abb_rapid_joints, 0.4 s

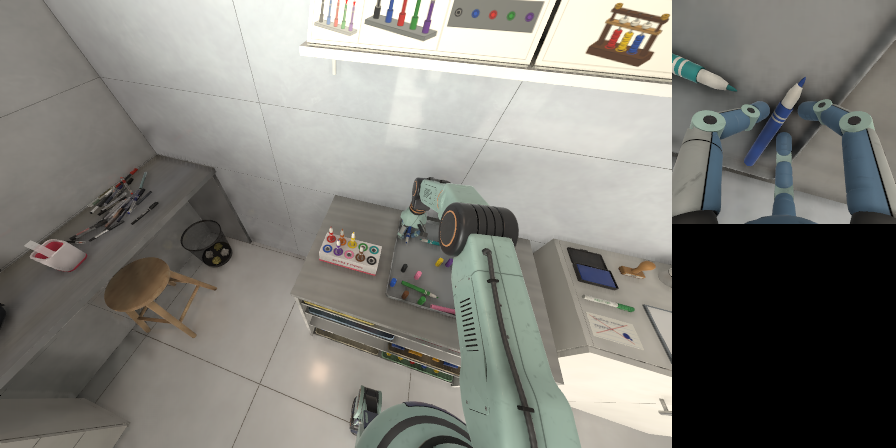R joints -10 70 51 -1 53 -76, 646 115 19, 0 0 -100, 6 100 0, 34, tips 0 -26 146, 22 13 146, -21 12 146. Torso joints 302. Base. Camera 41 233 787, 58 19 -79, 31 -95 0
MoveAbsJ [-9.8,69.7,51.2,-1.4,53.2,-76.3], vmax, fine, tool0;
g_MoveTo 34.2;
Set_thumb [0.0,-25.6,146.5];
Set_index [21.5,12.6,146.1];
Set_middle [-21.5,12.4,146.2];
Set_torso [302.2];
Set_base [0.0,0.0,0.0];

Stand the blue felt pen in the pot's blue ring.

MoveAbsJ [-9.8,70.0,51.0,-1.4,53.1,-76.3], vmax, fine, tool0;
g_MoveTo 20.6;
Set_thumb [0.0,-17.8,146.3];
Set_index [15.5,9.3,146.3];
Set_middle [-14.8,8.9,146.3];
Set_base [-0.2,-0.1,0.0];
